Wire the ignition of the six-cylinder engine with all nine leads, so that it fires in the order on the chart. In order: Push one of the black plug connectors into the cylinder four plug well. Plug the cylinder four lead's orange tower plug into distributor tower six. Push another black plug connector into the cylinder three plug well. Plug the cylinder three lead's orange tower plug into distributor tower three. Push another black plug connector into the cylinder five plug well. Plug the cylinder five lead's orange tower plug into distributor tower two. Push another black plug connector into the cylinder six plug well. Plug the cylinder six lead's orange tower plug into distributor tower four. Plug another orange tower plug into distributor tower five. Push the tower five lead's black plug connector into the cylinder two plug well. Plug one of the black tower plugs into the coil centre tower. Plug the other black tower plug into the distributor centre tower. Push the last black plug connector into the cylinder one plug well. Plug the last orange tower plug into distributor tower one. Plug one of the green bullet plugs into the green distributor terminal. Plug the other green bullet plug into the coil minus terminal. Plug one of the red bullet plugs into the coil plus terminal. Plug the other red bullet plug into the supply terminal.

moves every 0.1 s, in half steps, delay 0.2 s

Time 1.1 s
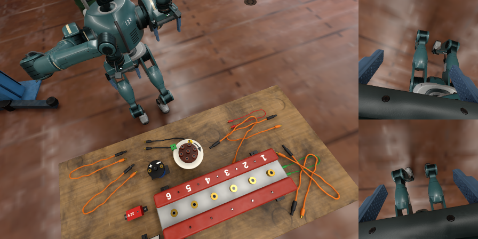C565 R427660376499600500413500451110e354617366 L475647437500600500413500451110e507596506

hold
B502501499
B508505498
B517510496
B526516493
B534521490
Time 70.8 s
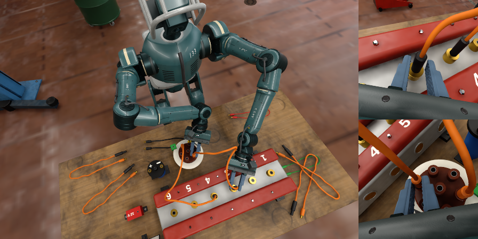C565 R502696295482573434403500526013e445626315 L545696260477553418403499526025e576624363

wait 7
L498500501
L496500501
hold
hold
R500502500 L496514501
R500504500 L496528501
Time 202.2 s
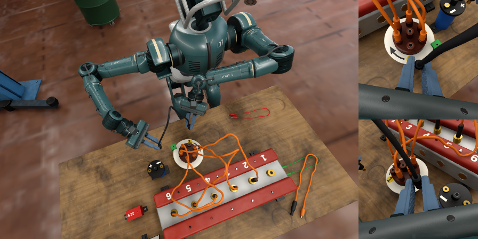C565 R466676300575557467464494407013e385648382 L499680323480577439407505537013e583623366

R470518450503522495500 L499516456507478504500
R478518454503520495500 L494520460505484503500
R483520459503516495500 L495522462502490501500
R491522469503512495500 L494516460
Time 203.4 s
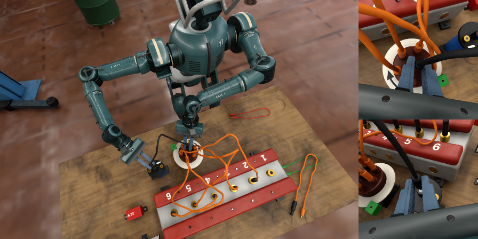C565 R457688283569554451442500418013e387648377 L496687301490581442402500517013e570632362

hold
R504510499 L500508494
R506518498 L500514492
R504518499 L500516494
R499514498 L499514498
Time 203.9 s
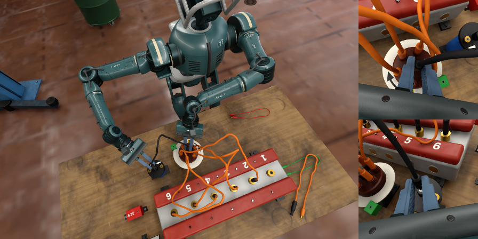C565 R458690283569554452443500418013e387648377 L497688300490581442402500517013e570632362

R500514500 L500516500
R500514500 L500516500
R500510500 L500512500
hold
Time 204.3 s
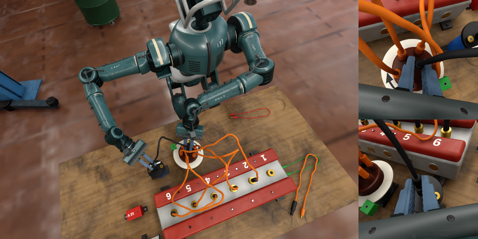C565 R458692283569554451442500418013e387648376 L497690300489581442402500517013e570634361

hold
L499506496500500500500
R500506500
R500518500
R500530500
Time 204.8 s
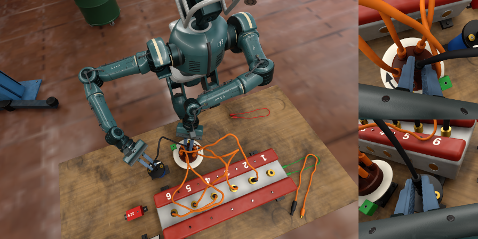C565 R458693283569553451442499418013e387649376 L497691300489581442402499517013e570634361

R500536500
R500542500
R498538501
R498536501
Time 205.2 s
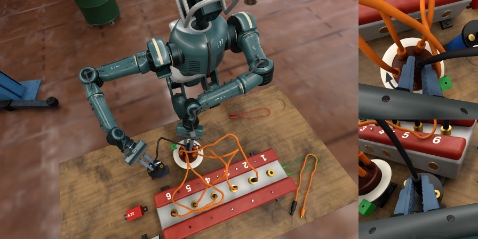C565 R458695283570551450442499418013e387649375 L497691300489581442402500518013e570634361

R498518501
R498502501
R498498501 L501504496
hold
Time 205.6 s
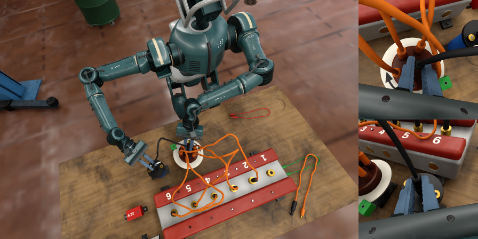C565 R458695283569552450442499418013e387649375 L497691300489581442402499518013e570635361

hold
R498502501 L501514496
R498506501 L501528496
L499536496
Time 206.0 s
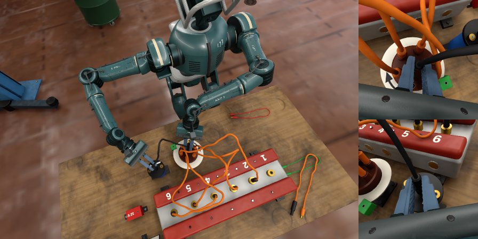C565 R458695283569554451442500418013e387649375 L497692300489581442402499518013e570635361

L499542496
L499536496
L501532496
L501516496
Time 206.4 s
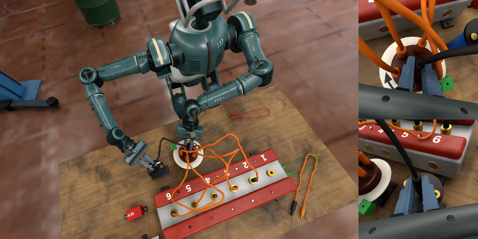C565 R458695283569553451442499418013e388649375 L497693300489580440401500517013e570636361

L501500496
L499496496e496492501
hold
hold
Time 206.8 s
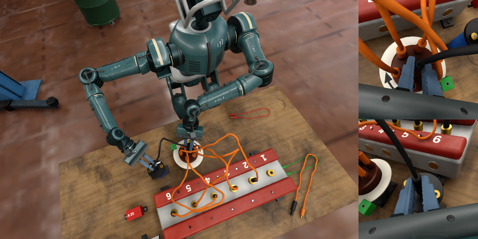C565 R458695283569553451442500418013e387649375 L497693300489581442402500518013e570636361

hold
L499500496
R498506501502500501510 L499504496500500500510
L501506496500500500507
L499504498
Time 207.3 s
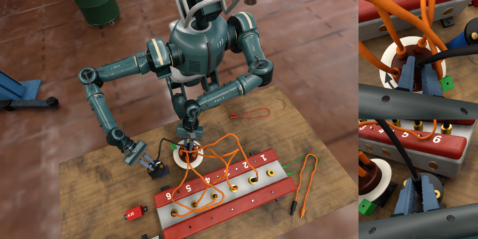C565 R458695283569553451442500418014e387649375 L496693300490581442402500518013e570635361

hold
hold
R496496501 L499498504
R493492504 L500492508
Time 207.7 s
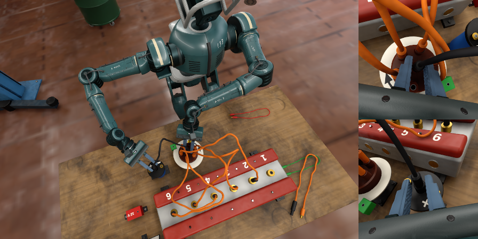C565 R458696283569554452442500418023e387648375 L497694300489581442402500518020e570636361

R485482511 L503484516
R476472518e490502528 L504474526
R468460524e489502539 L505462538
R461452529e487500548 L508454546
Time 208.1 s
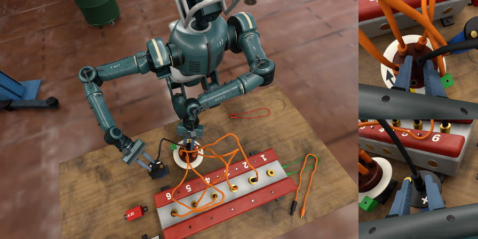C565 R456693285569554452442500418023e387648377 L497692302489581442402500518020e571634361

R457444530e490500549 L511446549
R459436529 L509440552
R464428527 L509434550
R470424524 L509432543e516454518
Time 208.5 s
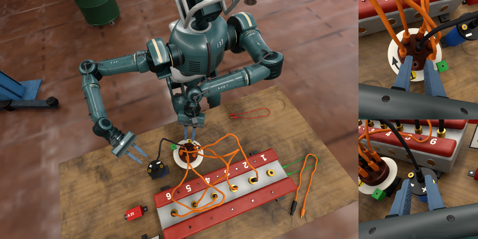C565 R447682291569554452442500418023e385648387 L499681312489581442402500518020e575627363

R471420521 L507434536
R472418519 L504442528
R472418519 L502458520
R474418518 L503474511
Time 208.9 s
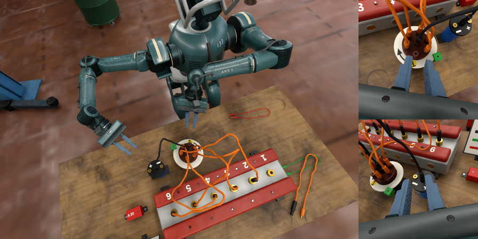C565 R440665296569554452442500418023e384648393 L500667321489581442402500518020e579618367

R474418518 L502488506
R474420518 L501496502
R474420518
R474420518
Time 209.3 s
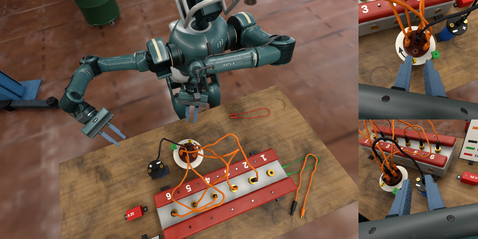C565 R435648299569554452442500418023e384648394 L501662323489581442402500518020e580615368

R475420520
R475420520
R476424518
R479432515
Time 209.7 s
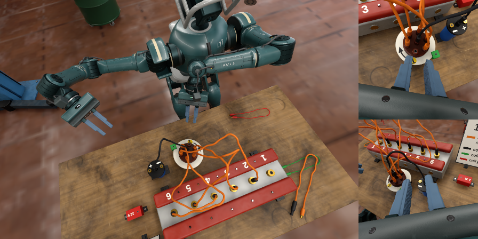C565 R429630304569554452442500418023e384647390 L501662323489581442402500518020e580615368

R485450511
R490470507
R495488504
hold
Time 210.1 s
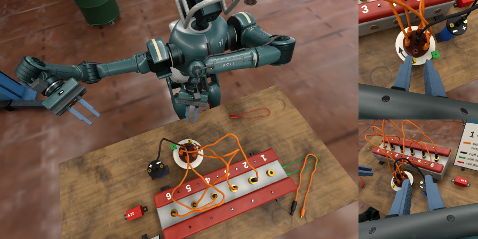C565 R425617306569554452442500418023e386646381 L501662323489581442402500518020e580615368

R502500499
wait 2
B499502495
B498505485
B496509474
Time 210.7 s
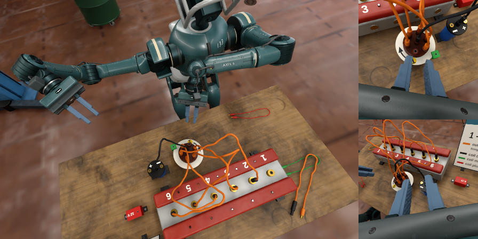C565 R425616307568554451442500418023e386646379 L501662323489581442402500518020e580615368

B494512464
B493516454
B492519445
B491521437
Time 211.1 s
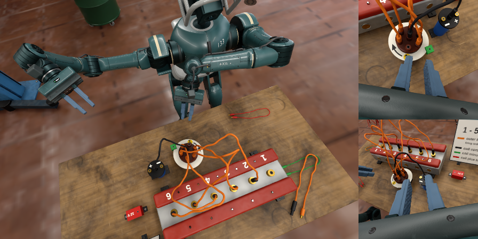C565 R418616318564554446436500424023e386646391 L495662328484581443403500526020e578615366

B491523431
B490525426
B489527422
B489527420
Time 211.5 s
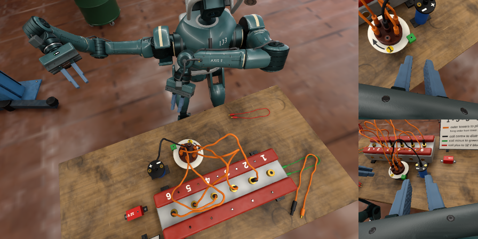C565 R405616344553554434422500437023e388646420 L483662339474581447410500544020e573615361

B489528420
B490527420
B490526422
B490525426
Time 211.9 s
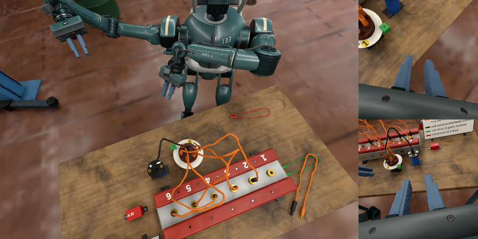C565 R398616380536554424409500458023e399646458 L472662356462581455423500564020e565615357

B490523432
B491521438
B493518446
B494515455
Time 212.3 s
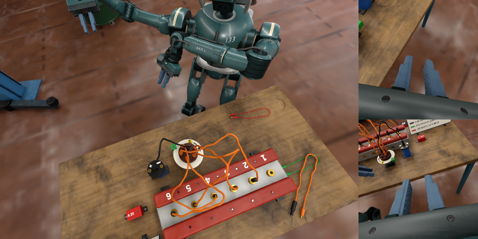C565 R399616412518554418402500478023e417646489 L466662374453581464439500579020e556615354

B495512465
B496509475
B497505485
hold
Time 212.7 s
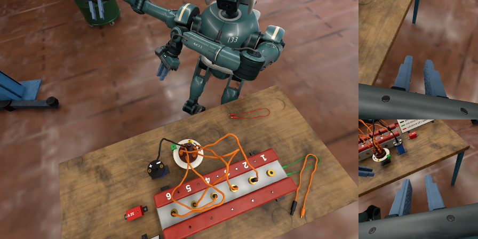C565 R402616431508554416400500491023e431646506 L464662384449581470449500586020e551615353

hold
hold
hold
hold
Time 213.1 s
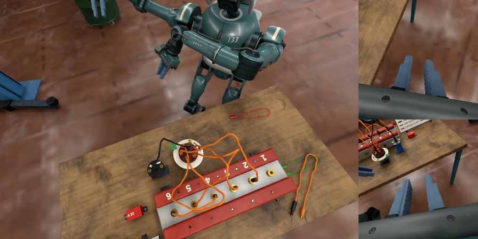C565 R403616433506554416400500492023e434646510 L464662385449581471451500587020e550615353

hold
R498502492
R496510472502496501500
R492524440502492501500
R488542405505488503500
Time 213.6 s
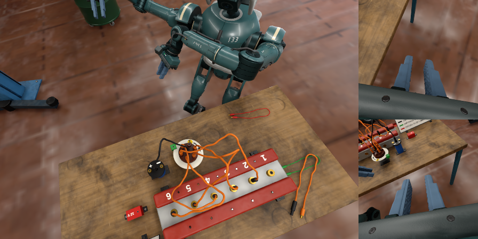C565 R403617432507554416400500492023e434645509 L464662385449581471451500587020e550615353

R492562375506482505500
R501584349507478504500
R512608333507476504500
R531632326506472505500
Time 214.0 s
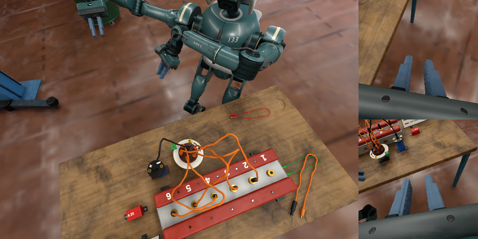C565 R401627410515558420402498481023e429645500 L464662385449581471451500587020e550615353

R550650328506472505500
R572662338506470505500
R592666353503470503500e491548402
R603660377501472504500
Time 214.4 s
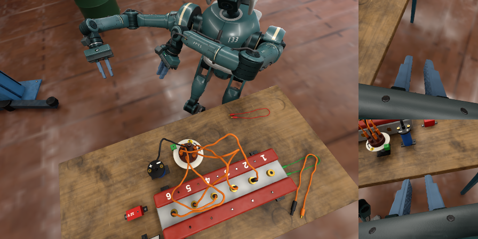C565 R409656374529563428408497460023e421650480 L464662385449581471451500587020e550615353

R607644403499476502500
R603626427498478501500
R591600448498482501500e513540452
R565568468498488501500
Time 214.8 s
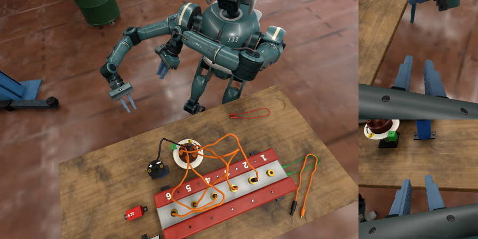C565 R431689350542564436418496442023e421662460 L464662385449581471451500587020e550615353

R539538484498494501500
R515516495
hold
hold
